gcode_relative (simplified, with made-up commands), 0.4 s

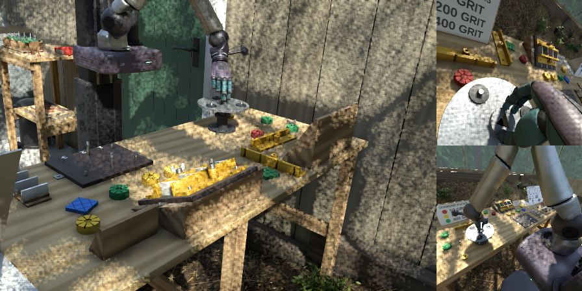R 456 226 126, 0 0 -100, 82 -57 0, 33, tips 13 23 124, 24 69 125, 5 72 125, -10 43 56, -22 42 51. Base. Camera 1491 -846 501, -65 67 -36, 70 72 7

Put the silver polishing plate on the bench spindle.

G91 G1 X0.7 Y0.2 Z-12.4 A0.4 B-0.2 C-0.5 S18.1
